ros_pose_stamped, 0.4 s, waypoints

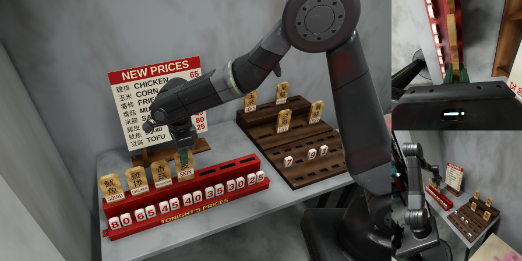R 277 483 137, -1 0 -100, 93 36 -1, 11. Base. Camera -294 399 685, 79 5 -61, 3 -100 -5
pose: {position: {x: 0.2775, y: 0.4826, z: 0.1367}, orientation: {x: -0.566, y: -0.824, z: 0.003, w: 0.002}}
gripper: {position: 0.0112}
base: {forward: 0.0000, left: 0.0000, turn_left: 0.000}

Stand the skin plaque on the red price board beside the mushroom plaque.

pose: {position: {x: 0.2773, y: 0.4829, z: 0.1262}, orientation: {x: -0.566, y: -0.824, z: 0.003, w: 0.002}}
gripper: {position: 0.0002}
base: {forward: -0.0002, left: 0.0000, turn_left: 0.000}
